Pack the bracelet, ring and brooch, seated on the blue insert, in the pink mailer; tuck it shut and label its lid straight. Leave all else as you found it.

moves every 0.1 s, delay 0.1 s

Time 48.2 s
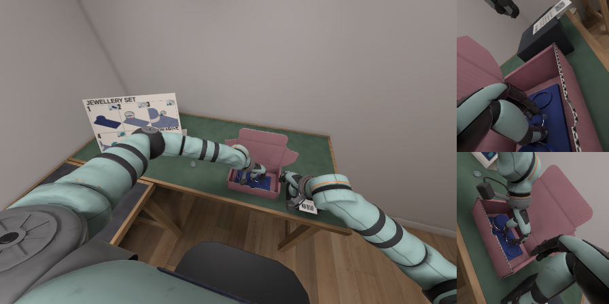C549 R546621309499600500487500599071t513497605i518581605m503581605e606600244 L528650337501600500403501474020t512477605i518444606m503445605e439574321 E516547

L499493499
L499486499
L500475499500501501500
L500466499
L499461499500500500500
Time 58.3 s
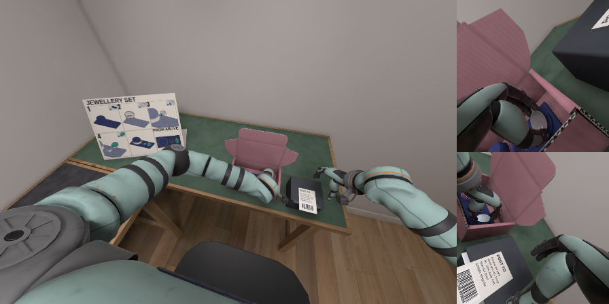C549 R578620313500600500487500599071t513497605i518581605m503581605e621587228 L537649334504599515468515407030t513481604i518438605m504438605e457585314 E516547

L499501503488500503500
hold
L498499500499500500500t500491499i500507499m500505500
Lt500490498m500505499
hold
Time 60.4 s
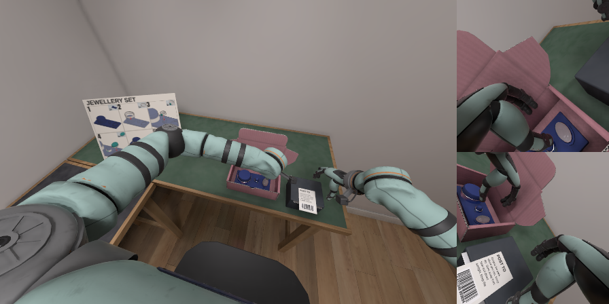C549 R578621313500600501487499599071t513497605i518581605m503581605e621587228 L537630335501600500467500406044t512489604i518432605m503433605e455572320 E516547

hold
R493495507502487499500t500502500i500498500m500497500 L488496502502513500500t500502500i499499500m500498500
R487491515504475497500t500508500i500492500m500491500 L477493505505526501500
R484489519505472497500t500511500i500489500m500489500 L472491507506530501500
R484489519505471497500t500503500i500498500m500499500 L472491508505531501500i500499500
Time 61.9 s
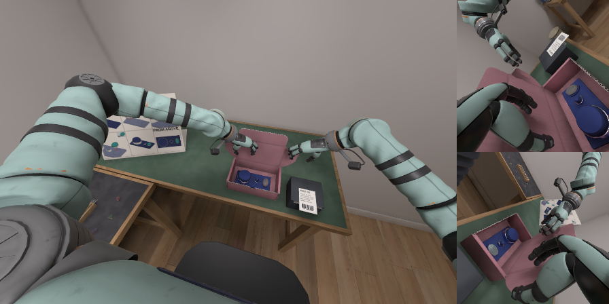C549 R562609336499597522402494519047t513510605i518569606m503570605e611581258 L511615349509598520401508507047t512491604i518431605m503431605e422542322 E516547

R487490517505473497500 L484485516504529500500
R487489518505472497500 L484485517505531500500
R489490516504475497500 L484485517505531501500
R494494508503486498500 L486485517505530501500
L488487514505527501500e521506505
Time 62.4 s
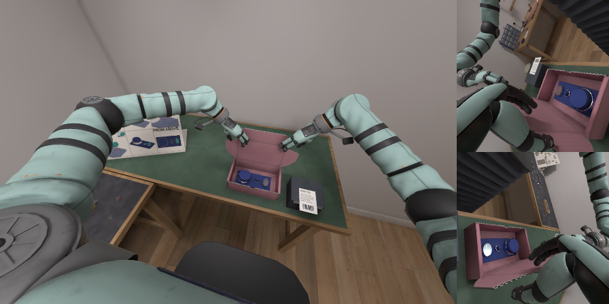C549 R555605346490596528405499469047t513510605i518569606m503570605e599574274 L503608357520596520419504559047t513491604i518431605m503431605e421553321 E516547

L494493506504515502500e514505503
L499497500
L500498499500500501500
L499499499500500500500
hold
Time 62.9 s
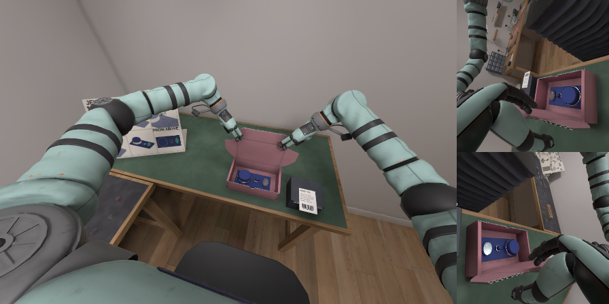C549 R555604346490595529406500466047t513510605i518569606m503570605e598574275 L500604361524595519436500577047t513491604i518431605m503431605e425554323 E516547

hold
hold
hold
R501498498 L501498498
hold
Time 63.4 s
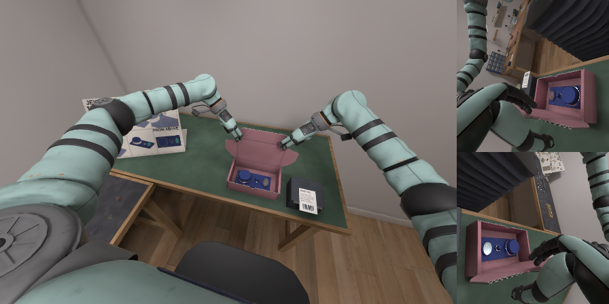C549 R555604346490595529406500466047t513510605i518569606m503570605e598573275 L500604361524595519436500577047t513491604i518431605m503431605e425555323 E516547

hold
hold
Le503507500
L501499498e504519498
Le505526497
Le507526497
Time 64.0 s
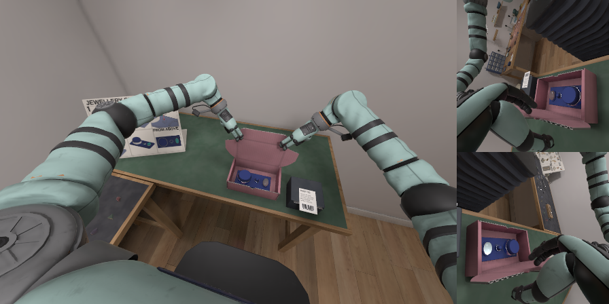C549 R555604346490595529406500466047t513510605i518569606m503570605e598574275 L500604361524595519437500577047t513491604i518431605m503431605e426558322 E516547

Le509526496
Le511525496
Le511520496
hold
L500498499
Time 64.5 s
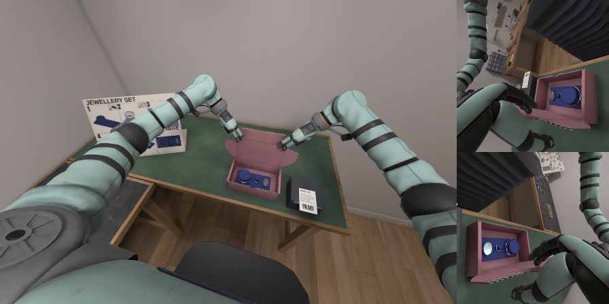C549 R555604346490595529406500466047t513510605i518569606m503570605e598574275 L500605361524595519436500577047t513491604i518431605m503431605e429572320 E516547

hold
hold
R502511498 L501511498
R503523498500502500500 L503523498500499501500
R502522497500507500500 L504522497501494500500
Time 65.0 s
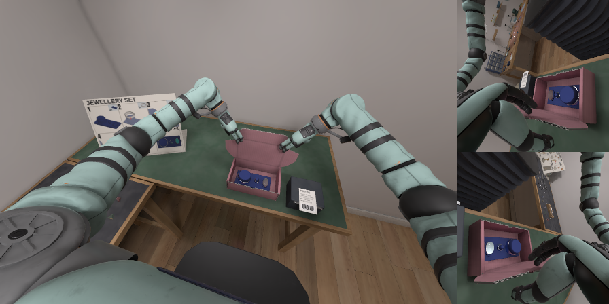C549 R556608346490595529406500466047t513510605i518569606m503570605e598575275 L501609361523595519436500577047t513491604i518431605m503431605e430573320 E516547

R501516496501513500500 L503514496502487499500
R498508495503520500500 L502506494502480499500
R496501495503525500500 L501501493502475498500
R495498495503528500500 L501498493503472498500
R494498495503528500500t500499500i500499500m500499500 L502498493503472498500e483511490
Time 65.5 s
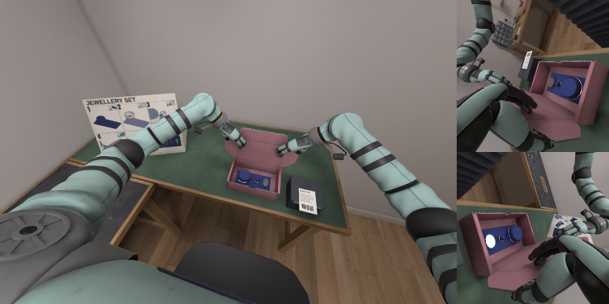C549 R555615345501594533400501501048t512509605i518569606m504570605e602583267 L502615360516594529414499551048t512491604i518431605m504430605e423581315 E516547

R494499495502528500500t501507499i500495499m500497499e505511488 L503499493501472499500e488510491
R492499495501528501500t502514498i500490499m500495499 L504499492500472499500t503499500
R490498496500529501500t503517498i500489499m499494499 L506498491499471499500
R487498496498528501500t502508499i500496500m499498500 L509498490498472500500t504499500
R483498497498526502500t502506499i500496499m500495500 L514498489498474500500t504499500
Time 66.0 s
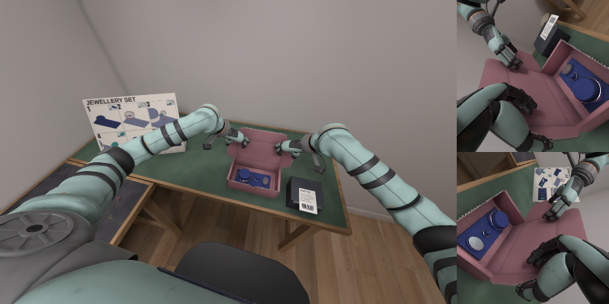C549 R552614343518594529415500552030t512519604i518559605m504565604e605587261 L504614356500594534400500500047t511491604i518431605m504433605e416584311 E516547

R481495499498523502500t501503500i500498500m500495500 L516495489498477499500t505499501
R490481498499511501500t502501500i500500501m500497500 L508481494498489499500m499497501
R502468497499500502500t502500501i500502501m500500501e504488505 L497469499498500498500t504498500m499497500e498488506
R511474495498500510500t501496501i500506501m500503501 L488474502493499493500t502497500
R515487494495506518500t500490500i500511500m500509500 L484487503486494487500t499499500
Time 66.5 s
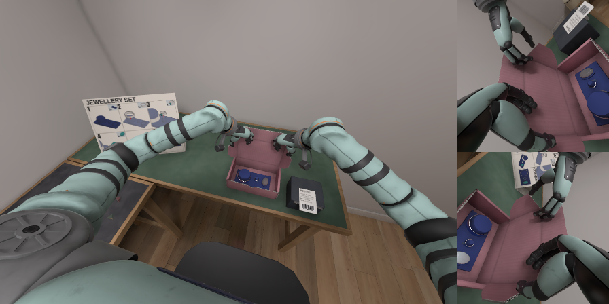C549 R548606342519596522429498571028t513519604i518559605m504561605e602586265 L507606353496596528403502477048t515491605i518431605m503430605e420583313 E516547

R518494494493510523500t500491500m500508500 L482495504482491484500t497500500m501501500
R519498494493511525500 L481498505481489483500
R519500494493512526500 L481499504480488482500
R519500494493512526500 L481500504480487481500t499501500
R518500493493512526500 L481500504480488482500
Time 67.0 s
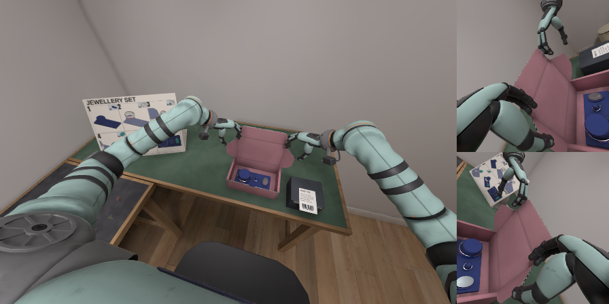C549 R556604339477597509450480584047t513510604i518569605m504569605e609589254 L498604355525597496413520454047t513490605i518431605m504431605e410585308 E516547

R518501494493512526500 L481501504481488482500
R518503497493511523500 L484503507483489483500
R517507502494509520500 L488507511485491486500e502515490
R515514515497506512500 L495514521490494492500e515513500
R512519526499502504500 L504519528496498497500
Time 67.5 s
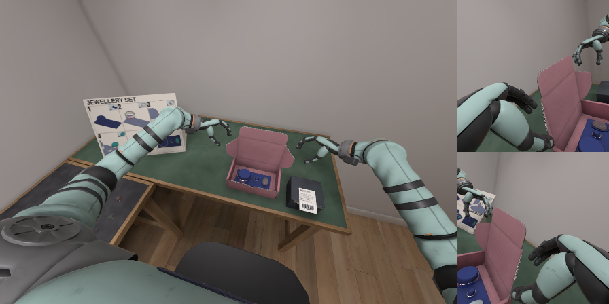C549 R565606339440580507478475594047t513509604i518569605m504569605e610596245 L490606360555580475432525431047t513491605i518431605m504431605e404591300 E516547

R498516523500500501500 L515516518
R483509514 L522509502
R474503505e486507508 L524503490
R471500499 L523499484501499500500
R472498496 L522499482
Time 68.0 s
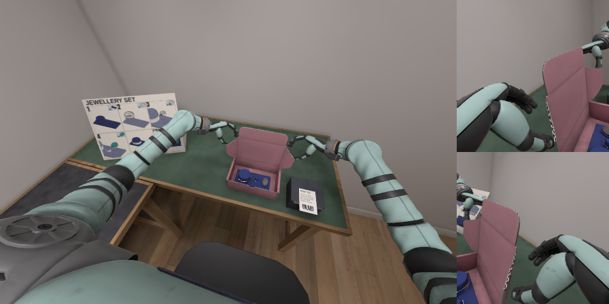C549 R559613347438578507479475595047t513509604i518569605m504569605e602599251 L500613363556579474433525430047t512491605i518431605m504431605e414595302 E516547

R475498497 L520499484
R485499499 L513499491t502499500
L505499497
hold
Rt502502500 Lt503498500
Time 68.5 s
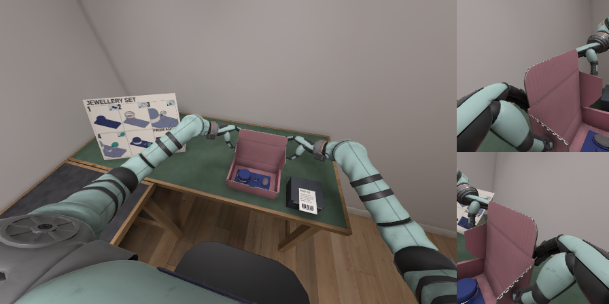C549 R551613347439579507479475595049t512508604i518569605m504569605e600600252 L507613359556579474433525430049t511492605i518431605m504431605e416597302 E516547

L500498498t504498500
R499499497t502503500 L500499497501500500500
R496502490503499500500 L499502490503502499500
R493507482507496499500t503503500 L497506481506505497500t504498500
R492510477509495498500 L496510477508506496500
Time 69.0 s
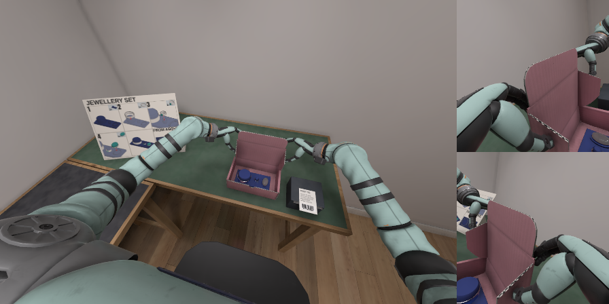C549 R550614344439579508477472593047t512509604i518569605m504569605e600602250 L506614356556579475432528432048t512491604i518431605m504431605e415598301 E516547

R492512478509494499500 L496513477509506496500
R493515480509494499500 L496515479509506497500
R494517483509494498500 L496517481509506497500
R495519486509494498500t501500501 L497519484508506497500t501499500
R495521487508495498500 L498521486507505498500i500502500
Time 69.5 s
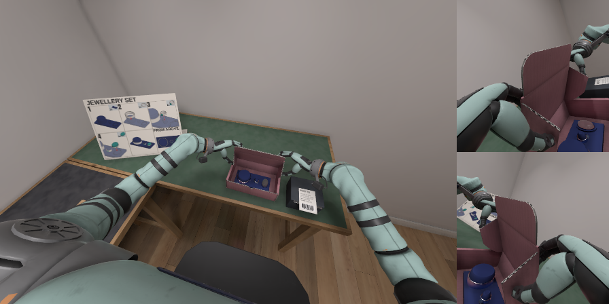C549 R546623334440579515466458584046t514510604i518569605m504569605e597609240 L504623346559579482427543446048t514490604i518429605m504431605e412606291 E516547

R499520489504497499500 L495520491505503499500t500499500i500503500
R505517491 L492517495t499499500
R509513492500500500500 L489514498i500504500
R511511493t499499499 L487512499
R507514493 L490515497t499499500i500505500m499501500
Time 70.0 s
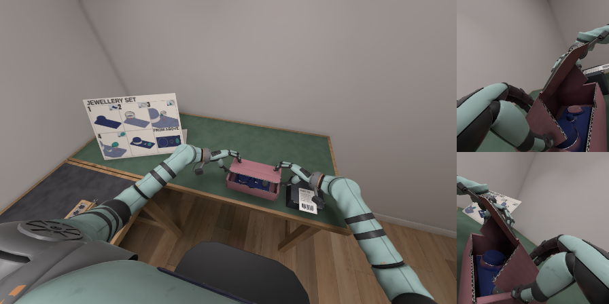C549 R548632329441578518462453580047t514510605i518571605m504570605e595614233 L500632343560579485426547452049t514491604i518429605m504429605e412611283 E516547

R501515493i500498500 L495516495t499500500m499502500
R501501499i500499500 L498503499i500504499
R503486506e504497508 L502489506t497507501i500499500
R505476511 L503477512
R505474510 L502474511t500502500i500497501
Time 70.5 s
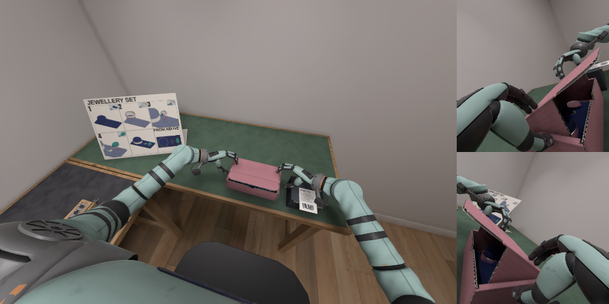C549 R551632330441579518462454580047t513509604i518569605m504570605e595614232 L498632345560579484426547452046t513490605i518432605m503430605e412611283 E516547

R503481505 L501482505i500499500
L499492500
hold
L500498499
hold
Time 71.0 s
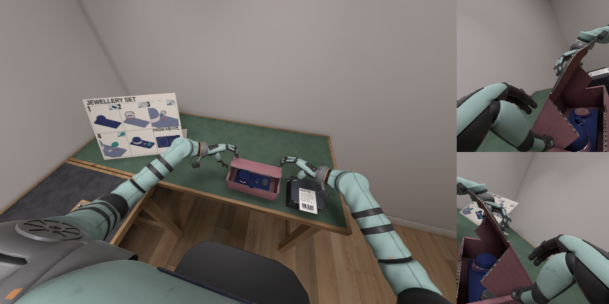C549 R552626332441579518462454580047t513509604i518569605m504570605e597611235 L498626347560579485426547452048t513491604i518431605m503431605e410608287 E516547

hold
R500499500 L500499500
R500499500 L500499500
hold
hold
R498486489500508497500t500503500i500498500m500498500 L502494506490496504500t500502500i500498500m500498500
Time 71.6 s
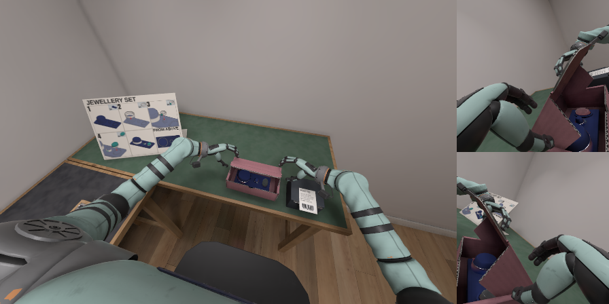C549 R552627332441579518462454580047t513509604i518569605m504570605e597611235 L499627347560579485426547452048t513491604i518431605m503431605e411608287 E516547

R497472479500516494500t500505500i500495500m500495500e509501473 L505489513479491507500t500507500i500492500m500492500
R496467474501518493500t500505500i500495500e502505472 L506487516475488509500t500513500i500487500m500487500
R495468475501518493500t500505500i500495500m500495500e492510478 L505486516475487510500t500516499i500485499m500484500
R492470479501518494500i500495500m500495500e481514487 L505487516475487510500t500513499i500488499m501487500
R488475484501518494500t500504500i500495500m500495500 L505488516475488509500
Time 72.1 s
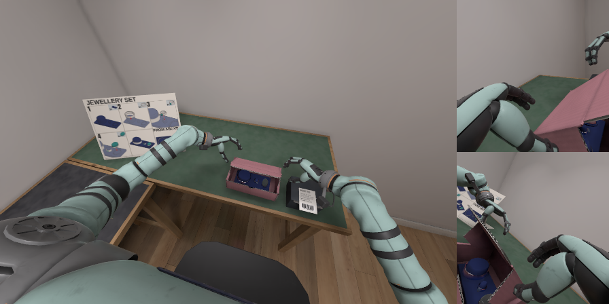C549 R550614323455584532480456587037t513514604i518564605m504564605e598613224 L501622353554577466432516429073t513504605i518418605m503418606e411598299 E516547

R482481492501518494500i500495500m500495500 L509490514475488509500
R475486499500518494500t499504500i500495500m500495500 L514493510475488510500
R466491506500518494500i500495500m500495500 L521497504476488510500
R460496511500518493500t500504500i500495500m500495500e451508529 L528501497476488509500
R458498513500517493500t500504500i500495500m500495500e464499533 L533505493475487509500
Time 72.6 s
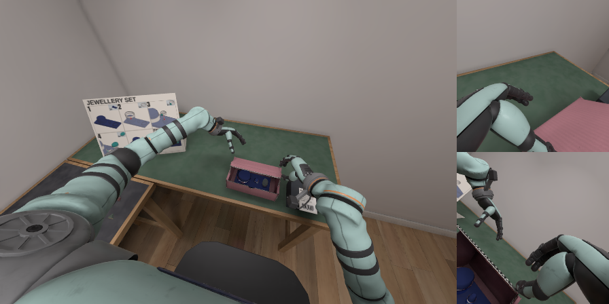C549 R540605320478587545506456589024t512519604i518556605m504556605e575623228 L508618359551564443451467419080t513511603i518411604m504410606e421585313 E516547

R461498512501516494500t500504500i500495500m500495500e470495532 L537507490475487510500
R467501506501513495500t500504500i500495500m500495500e474495524 L537508489477488510500
R473506500500510496500t500504500i500495500m500495500e478498512 L532511489480490508500
R482513491500505498500t500504500i500495500m500495500 L520521487490493504500
R490519483t500504500i500495500m500495500 L508530485501496500500
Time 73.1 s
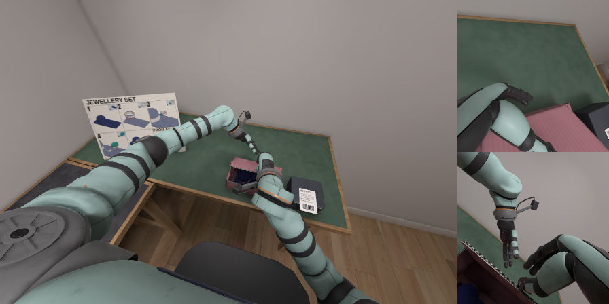C549 R521607325500588548526453585011t513525604i518548605m504549605e558622241 L526623354557543430476427436080t513511603i518411604m504410606e442580318 E516547

R493523480t500503501i500495500m500495500 L500527483510498497500
R494525480500500500500t500503501m500496500 L496518484516499495500
R494531480502500499500t500503501e515504480 L495510486521500494500
R495536482503500499500t500504500e519502481 L496505488524500492500e472520483
R497538486504500499500t500502499i500497499m500499499e517501484 L497503488524500492500e476521480
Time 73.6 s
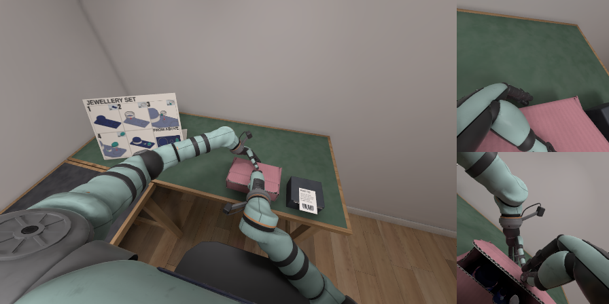C549 R517620316502587550526452583000t513533604i518543606m504542605e562625230 L528636347562553442475443422080t513511603i518411604m504410606e434590312 E516547

R498536490504500499500t501511495i499490496m500495497e513500488 L497503490522500493500
R499533494503499499500t503521490i498483492m500492496e509500493 L498505492517500494500
R499530496502499499500t502514494i498488495m500495498e507500496 L499506495512500495500m499501500
R499527495502500499500t501505499i499492497m501498500e504500496 L500504498506500497500
R499526494502500500500t501499500i500498499m501501501 L501500499502500499500
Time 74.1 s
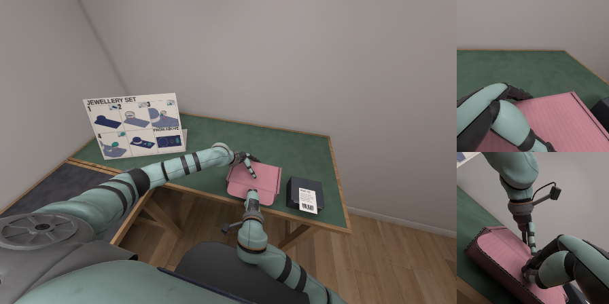C549 R516639312504583556525445580000t511538603i518541605m502539604e569625225 L526639344569563463470478407080t513511603i518411604m504410606e425600303 E516547

R499525495502500500500t501499500
R500520496i500499500 Lt499498501
R500512498t500502499 L500497500499500501500t498498501
R501503501500500500500 L500494500497500501500
R502493504501500500500 L501493503489500504500t499499500
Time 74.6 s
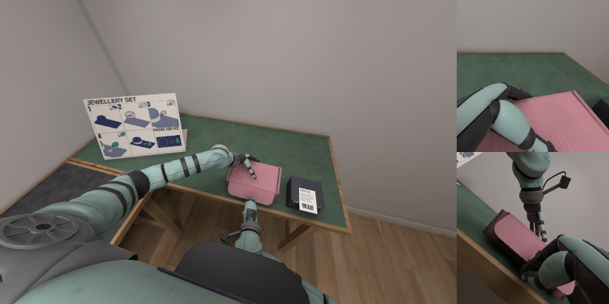C549 R515651309504581558524443578000t512534604i518541605m504539604e569625222 L526639344569563464470479407080t513511603i518410604m503410605e425600303 E516547

R502485506502500500500 L503493506480500507500t500501500m501502500
R503480507502500500500 L504493507476500508500
R504478508502500499500 L504493508476500508500i499503501m500506501
R504477510503500499500t500503499m499504502 L503494506477500507500m499508501
R504477513503500499500m499505502 L502495504479500507500i499503501m499510502
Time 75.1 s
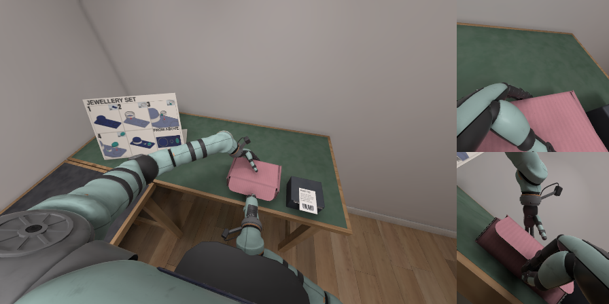C549 R516644312505580560524440577000t512533604i519541605m504536603e569625223 L527636348563554443475445420080t512511603i518410604m505404604e433591312 E516547

R505480516503500499500 L502496503484500506500m498511502
R506484517504500499500 L502497501489500504500m497512503
R506489517505500499500t500502499 Lm497512502
R505494516504500499500 L500498496500500500500i500499500m497512502
R504497510502500499500
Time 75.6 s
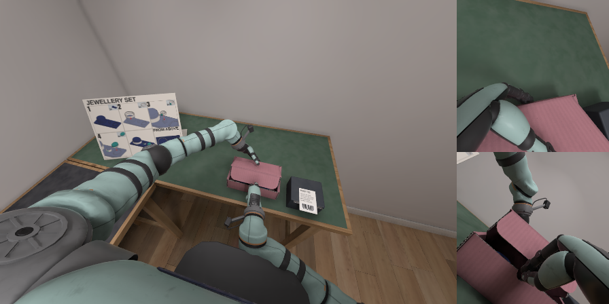C549 R518636320506575566522435572000t512534604i519541605m503538604e570624228 L528634349559543432480426436080t512511603i517412605m505408605e442586315 E516547

Lm498510502
Rm500502501
hold
hold
R501498501504500499500 L500499496506501498500m500506501
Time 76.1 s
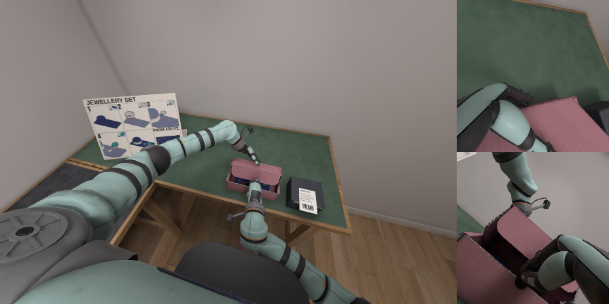C549 R519636322507574567522433571000t512534603i519541605m503539604e570624230 L528634349559543432480426435080t512511603i517412604m502412606e441587315 E516547

R501499501507501499500 L500500494511501497500
R500499500507501499500 L499501493513500496500m501504501
R499498499506500498500 L498502492514500496500
L498502492515500495500m501500500
R500497498 L499502492516500495500t495499500m500499499
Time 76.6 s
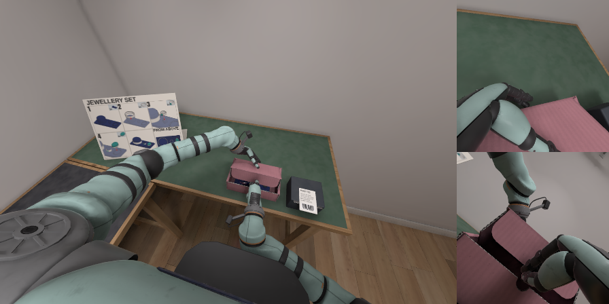C549 R519636322509567574521426564000t512534603i519541605m503538603e571624230 L528635348561552440476441423080t516511603i517412604m503416607e435589313 E516547

R500497496501500500500 L499503493516500495500t494499500m500498499
R499497494e502500500 L499504494515500495500t493499500m500496499
R498496490498500501500t500503499 L500507496513500496500m500496500
R497493488496500501500 L500510498511500496500t492500500m500497500
R496490485496500501500 L500509499t493499500
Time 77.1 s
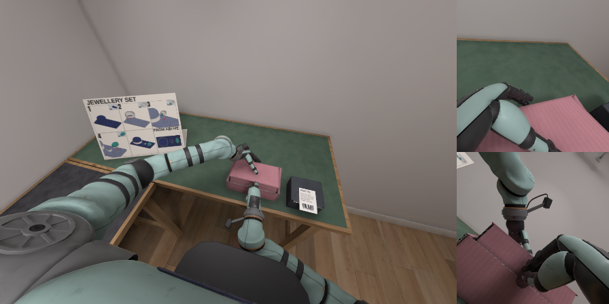C549 R518636319508567574521426564000t512534603i519541605m503539604e571624228 L527638346566561455472465411080t514510603i517412605m503412606e428595308 E516547

R495489485496500501500 L500508499
R497492491 L500507500
L500507500501500500500
R500498499
Lt495496501
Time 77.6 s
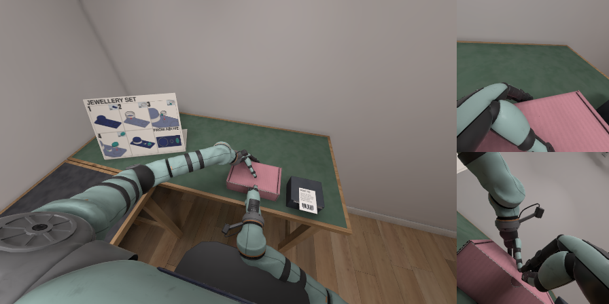C549 R517632314508571570521430568000t512534603i519541605m503540604e570625225 L528642346567561458471470409080t512512603i517412605m503411606e428598306 E516547

hold
Lt496495501
hold
Lt496494502
R511496498500501500500t501501499i500501500m500501500 L499491500t499492503i500506501m500505500
R531490495500501499500t500496500i500506501m500507501e526495492 L499474500t500487502i500511501m500511500
R545486492t500490501i501512501m500511501e539490488 L500463499502502500500t501488501i500511500m500511499
